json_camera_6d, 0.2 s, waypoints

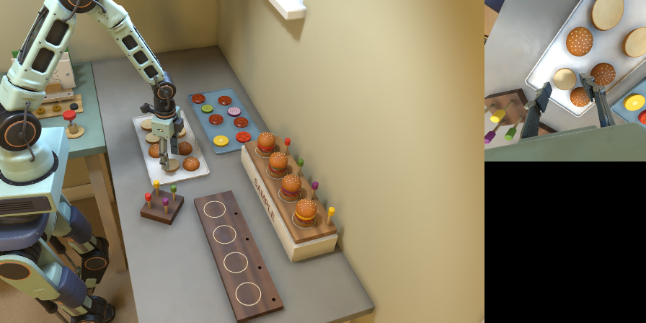R -240 -15 1448, -4 72 69, 26 -66 71, 69. Base. Camera 1044, 4 -73 -69
{"arm": {"position": [-0.240, -0.015, 1.448], "rotation": [-0.965, -0.208, 0.163, 0.261, -0.657, 0.707], "gripper": 0.069}, "base": [0.000, 0.000, 0.000]}

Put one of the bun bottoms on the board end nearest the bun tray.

{"arm": {"position": [-0.240, -0.002, 1.460], "rotation": [-0.965, -0.207, 0.163, 0.261, -0.658, 0.707], "gripper": 0.069}, "base": [0.000, 0.000, 0.000]}
